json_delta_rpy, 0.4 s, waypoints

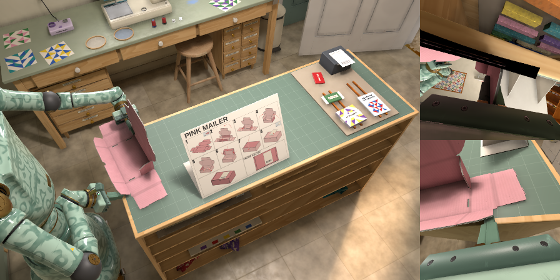R 368 -128 21, 75 7 -66, 10 -100 0, 0. L 528 137 43, 5 -97 -24, 100 6 -6, 3. Base. Camera 466 -852 1220, 24 54 -81, 89 -45 -4

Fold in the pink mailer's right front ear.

{"right": {"position": {"x": 49.0, "y": 35.3, "z": 31.9}, "rotation": {"roll": -1.2, "pitch": 10.8, "yaw": -0.3}}, "left": {"position": {"x": 0.1, "y": 0.1, "z": -1.5}, "rotation": {"roll": 0.1, "pitch": -0.2, "yaw": 0.0}, "grip": 0.00}, "base": {"forward": 0.0, "left": -0.1, "turn_left": 0.0}}
